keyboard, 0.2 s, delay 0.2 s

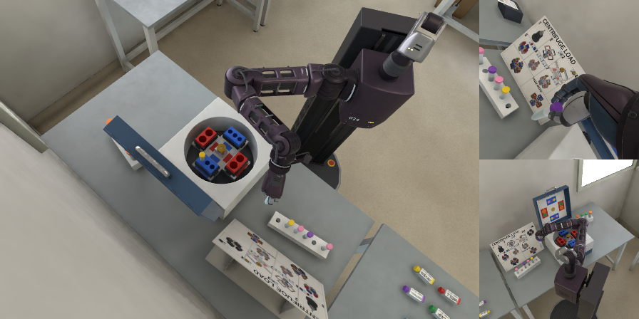R 196 914 263, 0 100 -1, -21 -1 -98, 14, tips 12 24 104, 20 49 106, 6 53 105, -8 35 47, -18 35 43. Base. Camera 1932, 9 92 38, 100 -10 0

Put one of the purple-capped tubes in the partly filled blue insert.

> a37 r14 w23 e1 x14
